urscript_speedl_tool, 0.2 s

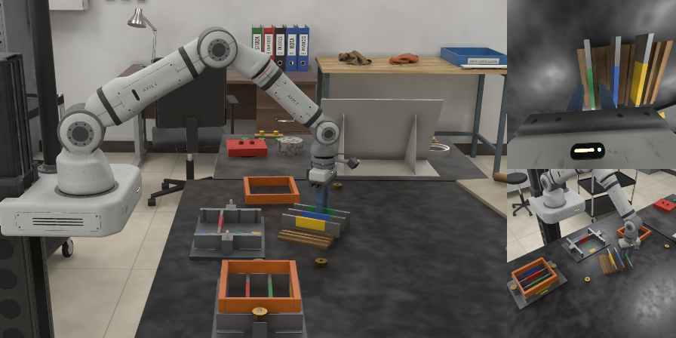R 197 666 1725, 0 100 0, -41 0 -91, 28. Base. Camera 719, 0 31 95, 100 -1 0

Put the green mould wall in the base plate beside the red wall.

speedl(in_tool([-0.002, -0.004, 0.066, 0.00, 0.00, 0.00]), a=5)
rq_move(190)
set_base([0.000, 0.000, 0.00])
